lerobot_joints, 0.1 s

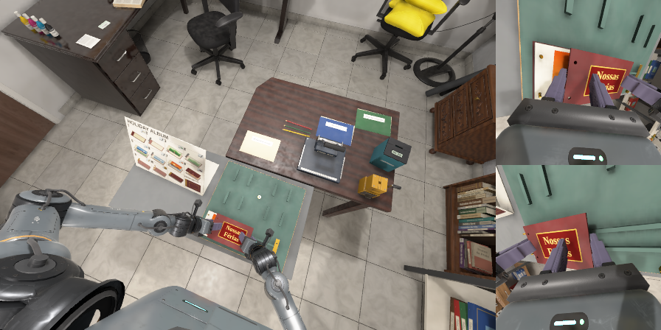R joints -24 12 -41 97 -3 -44 -133, 210 25 71, 25 41 -88, -1 -90 -43, 44. L joints 13 57 -87 105 -1 -22 -85, 213 182 71, 24 -42 -87, -1 -90 43, 45. Torso joints 631. Base. Camera 212 20 979, 34 13 -93, 35 -94 0
{"right_j1.pos": -24.1, "right_j2.pos": 12.1, "right_j3.pos": -40.5, "right_j4.pos": 97.2, "right_j5.pos": -3.2, "right_j6.pos": -43.8, "right_j7.pos": -133.2, "right_grip.pos": 47, "left_j1.pos": 12.6, "left_j2.pos": 57.3, "left_j3.pos": -86.7, "left_j4.pos": 104.6, "left_j5.pos": -1.0, "left_j6.pos": -22.1, "left_j7.pos": -85.3, "left_grip.pos": 47, "t1.pos": 631.4, "forward.pos": 0.0, "left.pos": 0.0, "turn_left.pos": 0.0}

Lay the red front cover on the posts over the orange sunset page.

{"right_j1.pos": -24.1, "right_j2.pos": 12.0, "right_j3.pos": -40.7, "right_j4.pos": 97.0, "right_j5.pos": -3.2, "right_j6.pos": -43.4, "right_j7.pos": -133.2, "right_grip.pos": 47, "left_j1.pos": 12.5, "left_j2.pos": 57.4, "left_j3.pos": -86.8, "left_j4.pos": 104.7, "left_j5.pos": -0.9, "left_j6.pos": -21.8, "left_j7.pos": -85.3, "left_grip.pos": 47, "t1.pos": 631.4, "forward.pos": -0.1, "left.pos": 0.1, "turn_left.pos": 0.0}
